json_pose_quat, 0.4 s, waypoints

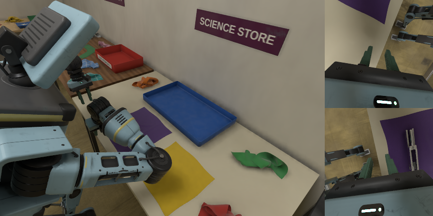R 319 16 76, 2 38 -93, 100 -6 0, 36. L 355 237 121, 1 -26 -96, -100 -8 1, 36. Base. Camera 124 -643 714, 53 58 -62, 75 -66 2
{"right": {"position": [0.319, 0.016, 0.076], "rotation": [0.133, -0.715, -0.671, -0.140], "gripper": 0.036}, "left": {"position": [0.355, 0.237, 0.121], "rotation": [0.092, 0.728, -0.673, 0.095], "gripper": 0.036}, "base": [0.000, 0.000, 0.000]}

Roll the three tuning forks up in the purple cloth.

{"right": {"position": [0.359, -0.063, 0.057], "rotation": [0.016, -0.734, -0.679, -0.018], "gripper": 0.033}, "left": {"position": [0.374, 0.098, 0.058], "rotation": [0.011, 0.675, -0.738, 0.007], "gripper": 0.033}}
